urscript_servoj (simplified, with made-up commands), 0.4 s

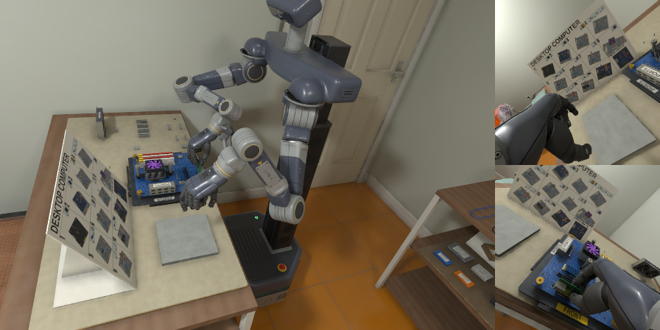R joints 10 66 -97 118 27 -101 106, 357 35 92, 2 11 -99, 100 -3 2, 1, tips 15 38 124, 24 54 126, 7 55 125, -10 43 56, -22 42 51. L joints 64 40 -37 116 40 -106 0, 434 349 180, 0 0 -100, -100 0 0, 40, tips 15 -9 124, 15 -84 126, 6 -44 74, -10 -40 66, -21 -39 60. Torso joints 540. Base. Camera 601 965 797, -35 -73 -58, -93 34 14
right: servoj([0.1772, 1.1481, -1.6984, 2.0571, 0.4672, -1.7650, 1.8505])
right: rq_move(252)
right: set_thumb([0.015, 0.038, 0.124])
right: set_index([0.024, 0.054, 0.126])
right: set_middle([0.007, 0.055, 0.125])
right: set_ring([-0.010, 0.043, 0.056])
right: set_little([-0.022, 0.042, 0.051])
left: servoj([1.1085, 0.6911, -0.6434, 2.0274, 0.6920, -1.8430, -0.0039])
left: rq_move(150)
left: set_thumb([0.015, -0.009, 0.124])
left: set_index([0.015, -0.084, 0.126])
left: set_middle([0.006, -0.044, 0.074])
left: set_ring([-0.010, -0.040, 0.066])
left: set_little([-0.021, -0.039, 0.060])
set_torso([0.540])
set_base([0.000, 0.000, 0.0000])

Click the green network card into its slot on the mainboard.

right: servoj([0.1909, 1.1357, -1.7258, 2.0690, 0.4329, -1.7604, 1.8722])
right: rq_move(255)
right: set_thumb([0.018, 0.059, 0.115])
right: set_index([0.021, 0.041, 0.120])
right: set_middle([0.005, 0.044, 0.119])
right: set_little([-0.022, 0.041, 0.051])
left: rq_move(149)
left: set_thumb([0.014, -0.009, 0.125])
left: set_index([0.015, -0.085, 0.125])
left: set_little([-0.021, -0.039, 0.059])
set_base([0.000, 0.000, 0.0001])
